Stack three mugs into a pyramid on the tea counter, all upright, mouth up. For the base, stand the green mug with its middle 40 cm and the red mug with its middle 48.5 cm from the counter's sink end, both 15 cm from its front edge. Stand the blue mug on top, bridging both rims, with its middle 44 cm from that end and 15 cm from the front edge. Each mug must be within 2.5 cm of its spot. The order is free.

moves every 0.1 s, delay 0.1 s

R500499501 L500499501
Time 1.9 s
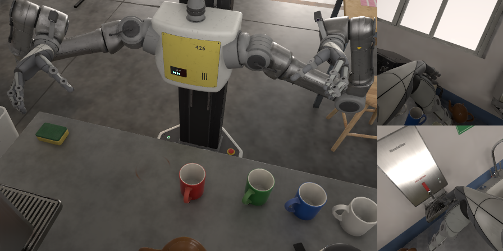C549 R413638391552541425418499443104t509490633i525612635m507613635r489613631e358676484 L582637404425537446457535583104t509510633i525388635m507387635r489387631e653703459

R505501500500498502500
R514503499499496504500
R524505497499493507500
R534508496499490511500
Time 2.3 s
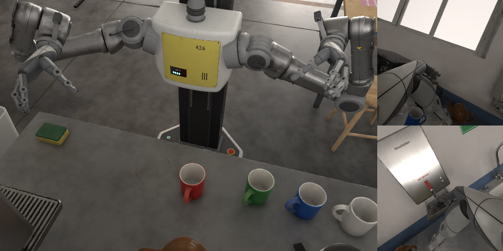C549 R417639390553543427421495439104t509490633i525612635m507613635r489613631e358676483 L582637404425537446457535583104t509510633i525388635m507387635r489387631e653703459

R540510495498488513500
R542510494498487513500e509501476
R543510494498487513500e512501472 L500499502
R544510494498487514500e513500470
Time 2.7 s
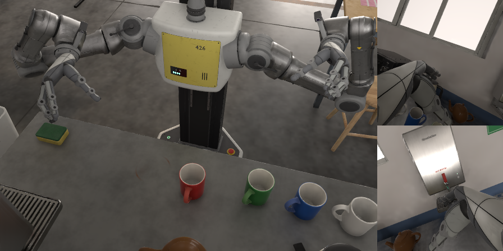C549 R434644388556552436434481427104t509490633i525612635m507613635r489613631e361675475 L582637403425537446457535583104t509510633i525388635m507387635r489387631e653703459

R544510494498487514500
R544510494499487513500
R544510494499487513500
R544511494498487514500
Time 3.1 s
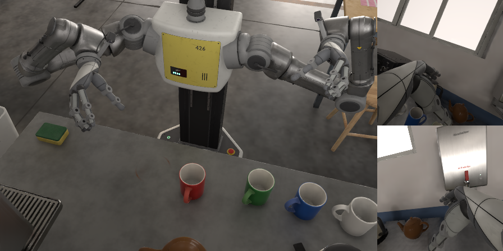C549 R453649385556562445454467417104t509490633i525612635m507613635r489613631e367674462 L583637404425537446457535583104t509510633i525388635m507387635r489387631e653703459

R544511494498487514500
R544510494498487513500e521497470
R544510494498486513500e525497470
R544511494499486513500e525496471
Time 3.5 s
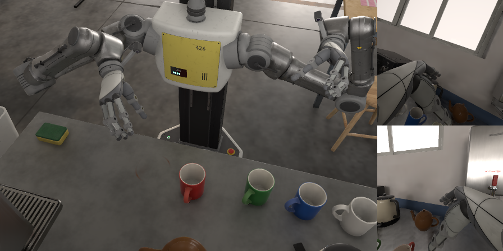C549 R472655383552572453478458412104t509490633i525612635m507613635r489613631e375671449 L583637404425537446457535583104t509510633i525388635m507387635r489387631e653703459

R543510494499487513500e528495471
R544510495498487513500e529491473
R544510494498487514500e530491473
R544510494498487514500
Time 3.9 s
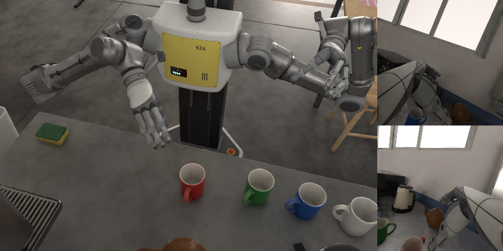C549 R490660380544581461505455411104t509490633i525612635m507613635r489613631e387668437 L583637404425537446457535583104t509510633i525388635m507387635r489387631e653703459

R544510494498487513500
R544511494498487513500
R544511494498487513500
R545510495498487513500
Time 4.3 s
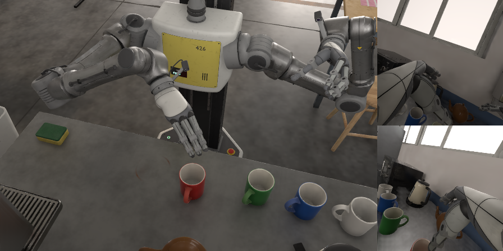C549 R509665377534588467531456416104t509490633i525612635m507613635r489613631e401663427 L583637404425537446457535583104t509510633i525388635m507387635r489387631e653703459

R545510495498488513500e541490481
R545511494498488513500e544492482
R544512494498487513500e543492485
R544512495498487513500e545493487
